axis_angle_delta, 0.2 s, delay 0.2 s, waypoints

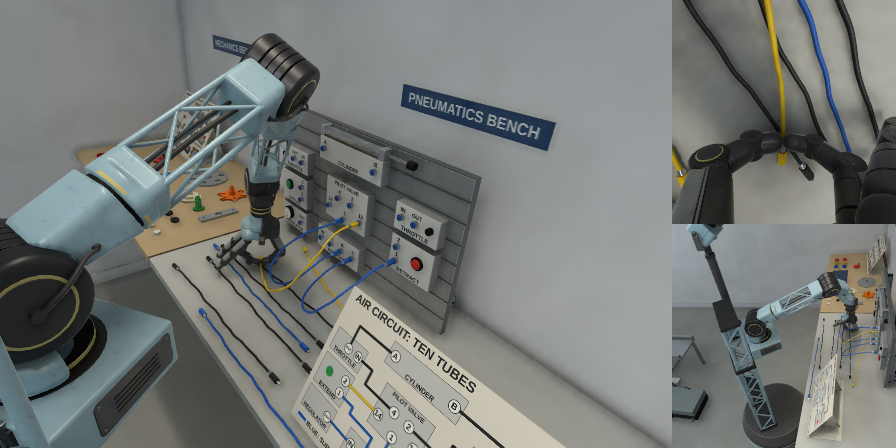R 764 51 15, -2 3 -100, -44 90 4, 0, tips 0 -14 159, 30 124 157, 0 9 161, -30 125 157. Base. Camera -202 -471 769, 84 25 -49, 31 -95 5

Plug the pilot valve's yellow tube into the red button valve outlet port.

position: 0.0 0.0 2.0; gripper: 0.0; thumb: 0.0 1.8 -1.2; index: 0.0 -1.3 1.1; middle: 0.0 -2.8 -2.0; ring: 0.0 -1.2 1.0
base: 0.0 0.0 -0.1
